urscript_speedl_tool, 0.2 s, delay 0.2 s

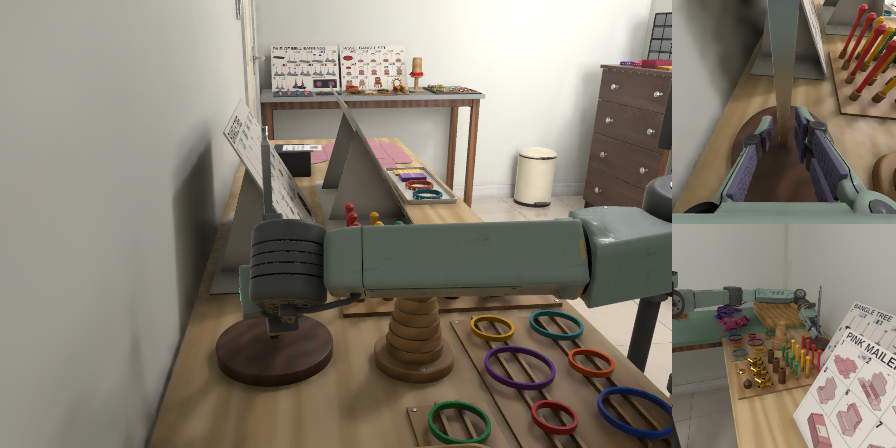R -84 340 633, -17 59 79, 98 0 21, 28. Base. Camera 399, 0 34 94, 100 0 0

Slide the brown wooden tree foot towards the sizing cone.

speedl(in_tool([-0.002, -0.003, 0.000, 0.00, 0.00, 0.00]), a=5)
rq_move(255)
set_base([0.000, 0.000, 0.00])
